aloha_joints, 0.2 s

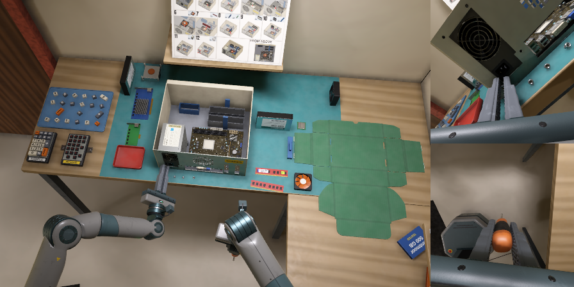R joints 148 56 -122 100 -58 103 -131, 498 -403 1065, 0 1 -100, -19 -98 -1, 29. L joints 106 -8 -134 85 -160 77 -86, 833 -91 877, 100 -1 -8, -5 -78 -62, 8. Torso joints 503. Base. Camera 200 -381 2401, 45 6 -89, 10 -99 -1
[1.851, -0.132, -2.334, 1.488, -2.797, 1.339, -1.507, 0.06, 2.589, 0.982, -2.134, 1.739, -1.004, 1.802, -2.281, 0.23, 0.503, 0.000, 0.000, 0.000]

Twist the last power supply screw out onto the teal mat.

[1.761, -0.042, -2.174, 1.508, -2.896, 1.390, -1.022, 0.00, 2.590, 0.983, -2.134, 1.740, -1.003, 1.803, -2.280, 0.16, 0.503, 0.000, 0.000, 0.000]
